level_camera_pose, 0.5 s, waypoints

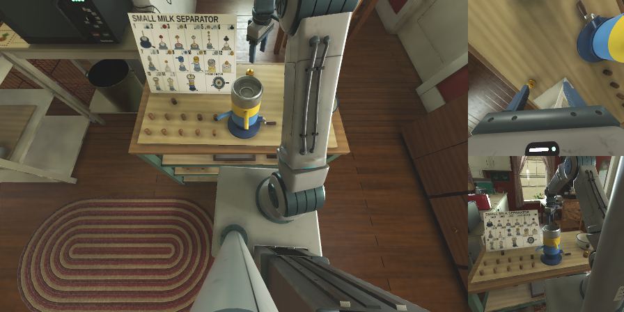R 94 476 624, 1 100 -1, -58 0 -81, 70. Base. Head 3 69. Camera 679, 0 93 36, 100 0 0
R524619406501600499442500419070 B500500500 E500500

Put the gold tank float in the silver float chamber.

R522648428501600500486500401032
